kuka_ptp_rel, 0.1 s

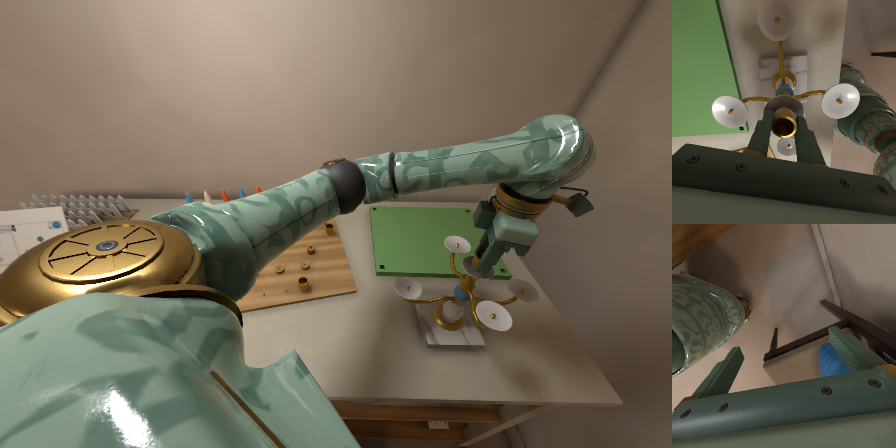R joints -2 8 25 113 139 138 72, 304 -399 771, 0 0 -100, 58 -82 0, 110. L joints 82 22 -63 87 130 -143 -125, 520 119 1042, 0 1 -100, -86 -51 0, 28. Torso joints 345. Base. Head 50 41. Camera 118 65 1389, 48 58 -66, 77 -64 0

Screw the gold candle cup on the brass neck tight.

L: PTP_REL {A1 -0.05, A2 0.00, A3 0.07, A4 0.00, A5 -0.02, A6 -0.02, A7 -0.24}
L: GRIP(17.9)
